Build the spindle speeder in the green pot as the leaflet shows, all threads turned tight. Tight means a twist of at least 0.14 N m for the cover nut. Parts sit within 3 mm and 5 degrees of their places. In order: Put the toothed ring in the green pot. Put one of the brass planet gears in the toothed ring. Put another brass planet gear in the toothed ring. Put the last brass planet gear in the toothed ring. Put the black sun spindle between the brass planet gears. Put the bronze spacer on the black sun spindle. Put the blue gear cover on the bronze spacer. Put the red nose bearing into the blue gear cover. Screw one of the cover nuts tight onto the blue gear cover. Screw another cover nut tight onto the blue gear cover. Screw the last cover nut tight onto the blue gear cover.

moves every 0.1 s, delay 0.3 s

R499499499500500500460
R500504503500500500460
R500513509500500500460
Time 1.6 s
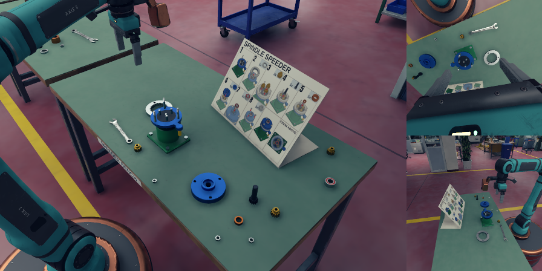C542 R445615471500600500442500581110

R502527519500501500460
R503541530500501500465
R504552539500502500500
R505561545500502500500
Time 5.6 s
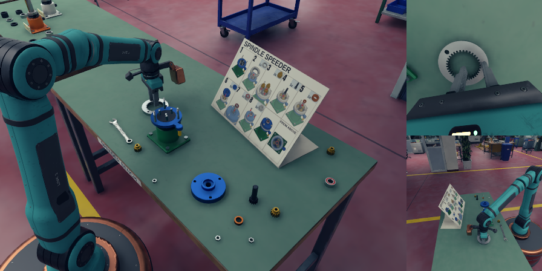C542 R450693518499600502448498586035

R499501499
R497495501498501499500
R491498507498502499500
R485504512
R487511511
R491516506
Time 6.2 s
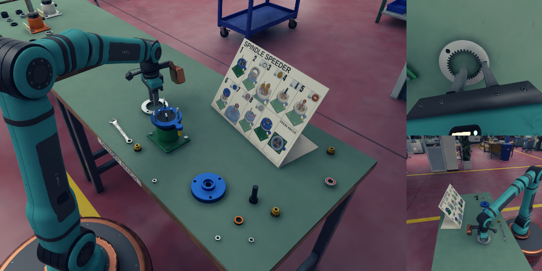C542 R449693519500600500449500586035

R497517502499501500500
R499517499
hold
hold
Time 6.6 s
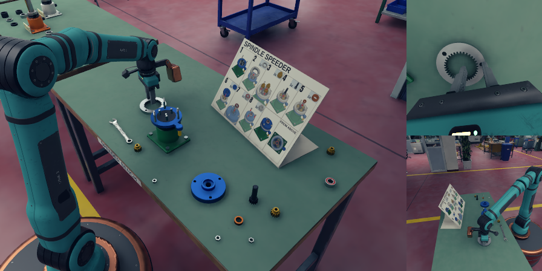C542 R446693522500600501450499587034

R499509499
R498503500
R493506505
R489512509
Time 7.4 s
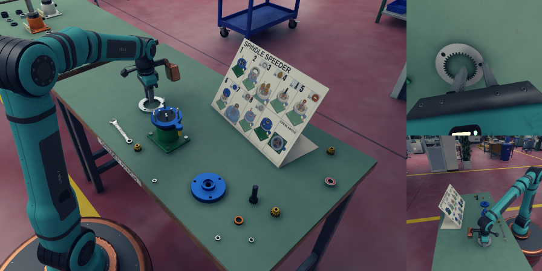C542 R443693524500600501451499587035

hold
hold
R499516499
R498510500
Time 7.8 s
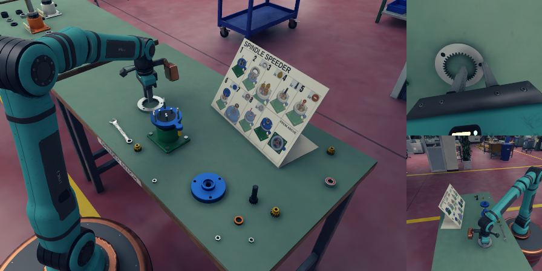C542 R443693525499600502451497587035

R494513504496500498500
R490519508496500498500
R489525508
R492530506
R497531500
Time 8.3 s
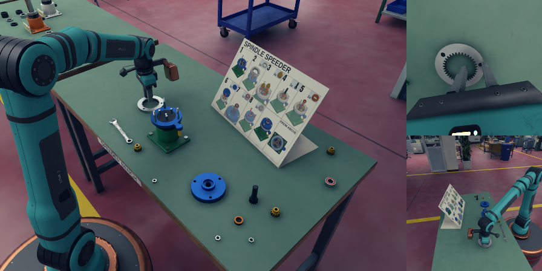C542 R442693525500600501451499587034

hold
R500500501500500500500
hold
hold
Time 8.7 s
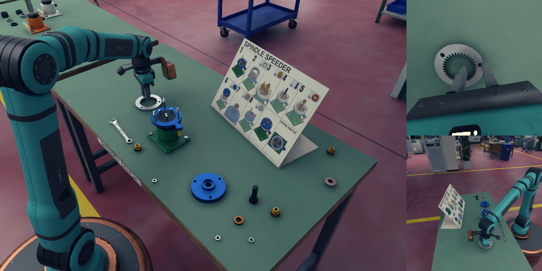C542 R440693527499600502451498587035

hold
hold
R498491499498500499500
R497483500498500499500
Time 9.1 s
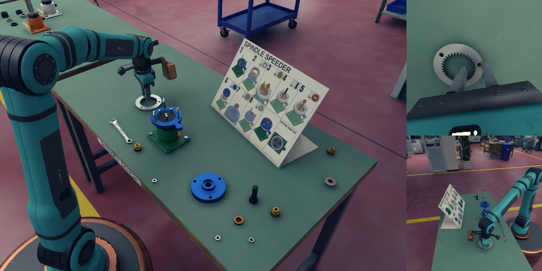C542 R440693528499600503451497587035

R494482502498500498500
R492488503498500498500
hold
R496498502
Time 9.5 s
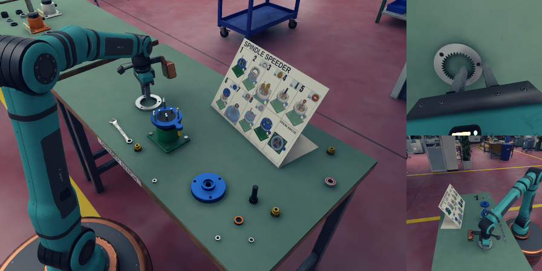C542 R440690528499600501451499587035

hold
hold
hold
R500507499
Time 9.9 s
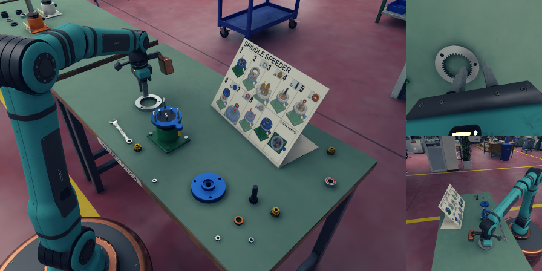C542 R438689529501600499451501587035

R500515499
R500520499
R500518499
R500511499
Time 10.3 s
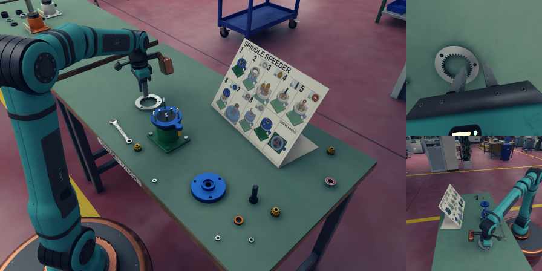C542 R438691529501600499451501587035

hold
hold
hold
hold
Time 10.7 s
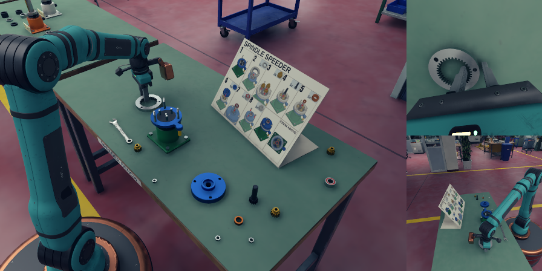C542 R438696529501600499451501587035

R500499499500500501465
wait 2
R500499499500500500500
R500494498
R500484498
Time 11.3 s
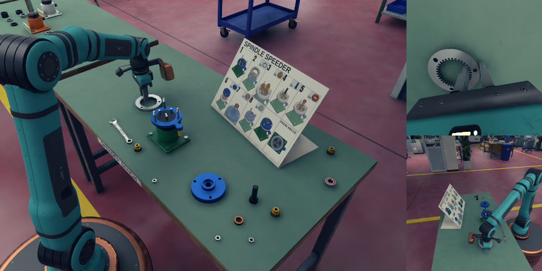C542 R438696529500600499451501587020

R500468497500501500500
R501449496500503499500
R504433492499505499500
R507424486499506499500
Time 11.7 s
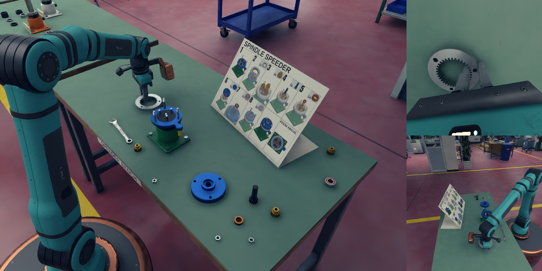C542 R438691529500600499451500587020

R512423477499508500500
R517426467500509500500
R523435456499509499500
R528447446499510499500
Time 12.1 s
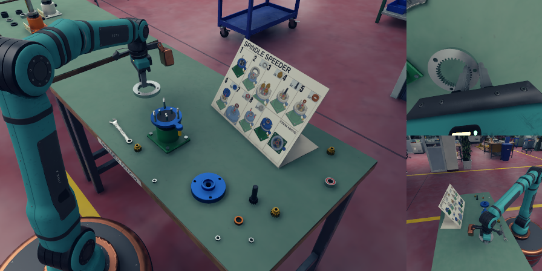C542 R440671526500600499457501590020

R533461438499510499500
R536473432499510499500
R538482428499509499500
R538489427499508499500
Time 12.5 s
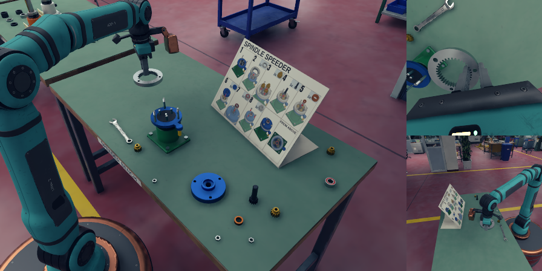C542 R450652508500600500468501595020

R535495432499507500500
R531503440499505500500
R523510455498504499500
R515514471498502499500
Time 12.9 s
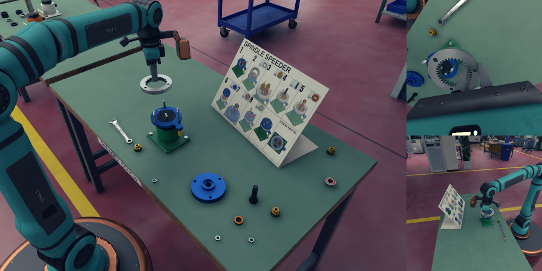C542 R461649488500600500476500597020

R507514485
hold
hold
hold
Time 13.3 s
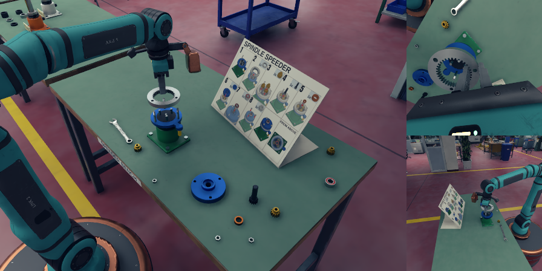C542 R467653477500600499479501598020

hold
R500501498
R500505498500501501500
R500507498
R500506499
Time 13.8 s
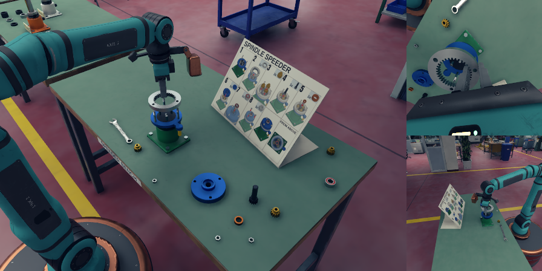C542 R467655476501600499479501598020

R499504499499500500500
R499504499
R499506499
R499509499
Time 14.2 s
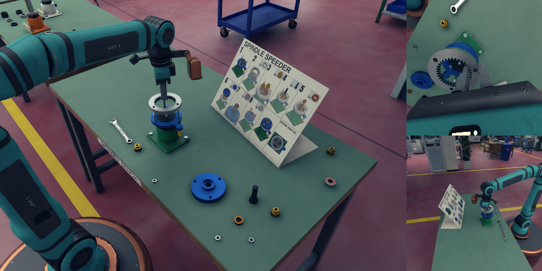C542 R467658476500600499480501598020

R500512499
R500513499
R500514499
R500514499
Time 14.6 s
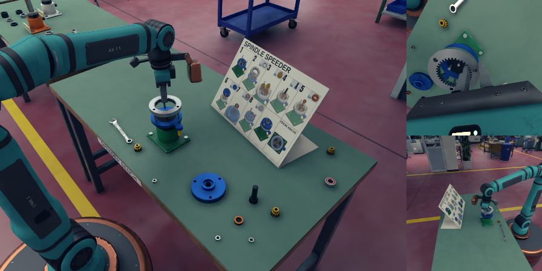C542 R467661476500600499480501598020

R500512499
R500510499
R500508499
R500505499
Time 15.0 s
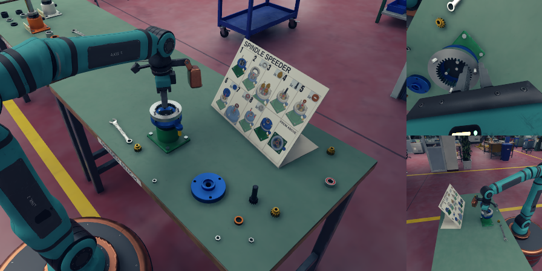C542 R467666476500600499480501598020

R500502499
hold
hold
R500500499500500500510
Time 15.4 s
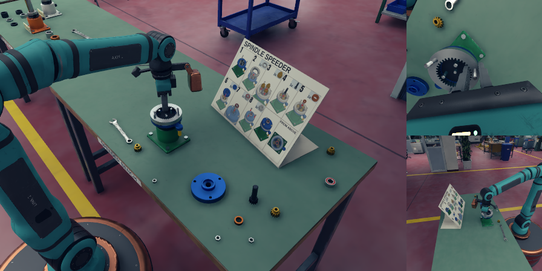C542 R467669476499600499480501598020

R500500499500500500508
hold
R499500499
R499498499
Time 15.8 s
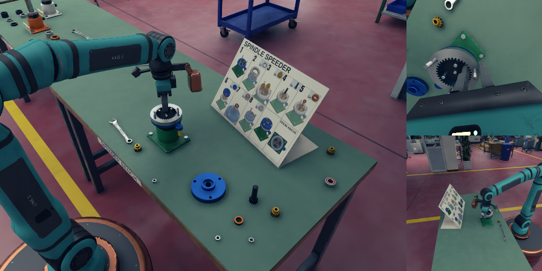C542 R467669476500600499480501598028

R499488499
R499476499500499500500
R499457499500492500500
R499441498500483500500
R498431497500470500500
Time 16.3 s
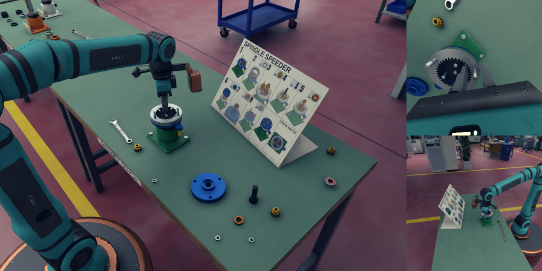C542 R467668476500600499480501598028

R496430495500458500500
R491439489500450500500
R485452482500446500500
R478475473500445500500
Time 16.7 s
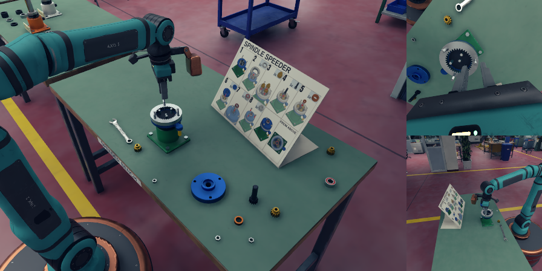C542 R467649476500600499460501591028

R473495468501445500500
R471510465500445501500
R470517465500445501500
R471521467500445501500
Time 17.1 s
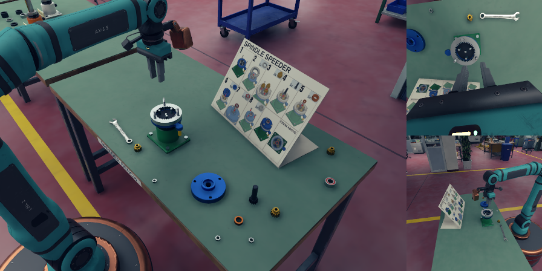C542 R462636470501600499415501552028

R471525469500445500500
R473531473500445500500
R476537478500444500500
R481544484500444501500
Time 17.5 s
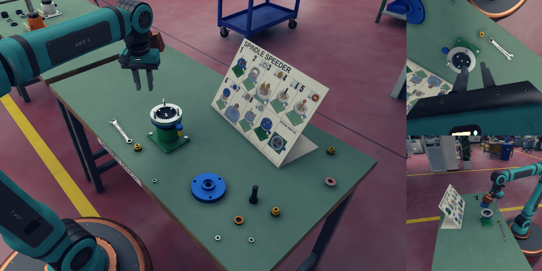C542 R453641459501600500400501493028

R487551489500445501500
R491558492500445501500
R494563494500447501500
R495563496500456500500
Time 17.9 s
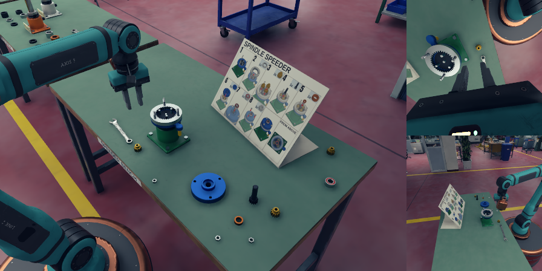C542 R445654452501600500424501435028

R497559497500467500500
R498547498500481500500
R499534499
R499519499
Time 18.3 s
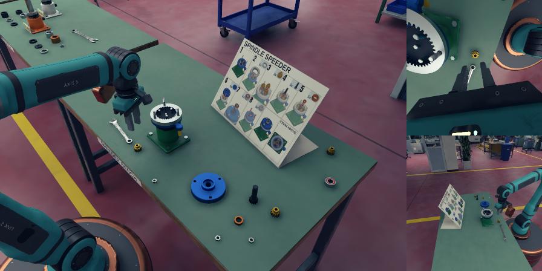C542 R443677450500600500474500403028

hold
hold
hold
hold
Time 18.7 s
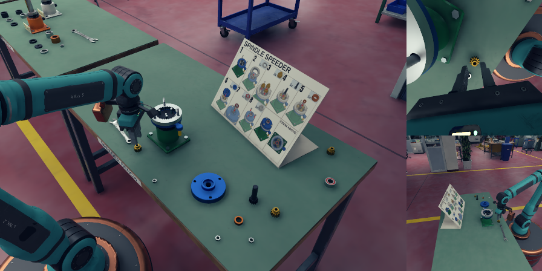C542 R443685450500600500482500402028

R499499500
hold
R498500501
hold
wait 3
